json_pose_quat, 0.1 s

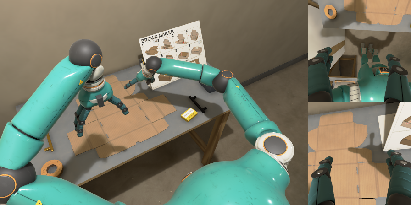R 740 -94 138, 53 5 -85, -1 -100 -7, 126, tips 0 -75 146, 12 74 147, -12 74 147. L 391 200 396, 0 0 -100, 0 -100 0, 126, tips 0 75 145, 12 -74 147, -12 -74 147. Base. Camera -46 279 930, 58 -34 -74, -50 -87 1
{"right": {"position": [0.740, -0.094, 0.138], "rotation": [0.033, -0.961, 0.014, -0.274], "gripper": 0.126, "thumb": [0.000, -0.075, 0.146], "index": [0.012, 0.074, 0.147], "middle": [-0.012, 0.074, 0.147]}, "left": {"position": [0.391, 0.200, 0.396], "rotation": [0.001, 1.000, 0.001, 0.000], "gripper": 0.126, "thumb": [0.000, 0.075, 0.145], "index": [0.012, -0.074, 0.147], "middle": [-0.012, -0.074, 0.147]}, "base": [0.000, 0.000, 0.000]}

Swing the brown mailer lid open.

{"right": {"position": [0.740, -0.094, 0.131], "gripper": 0.125, "thumb": [0.000, -0.070, 0.146], "index": [0.012, 0.069, 0.147], "middle": [-0.012, 0.069, 0.147]}, "left": {"position": [0.404, 0.199, 0.384], "rotation": [0.002, 1.000, 0.001, 0.010], "thumb": [0.000, 0.070, 0.145], "index": [0.012, -0.069, 0.147], "middle": [-0.012, -0.069, 0.147]}}
